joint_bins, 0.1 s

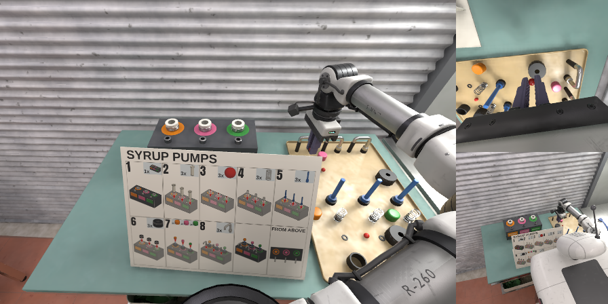R joints 71 105 -91 89 -76 89 -81, 739 -248 123, 0 0 -100, 99 13 0, 12. Torso joints 671. Base. Camera 252 2 567, 72 2 -69, 2 -100 0

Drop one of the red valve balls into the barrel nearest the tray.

120 130 129 127 130 129 136 1 128 128 128 128
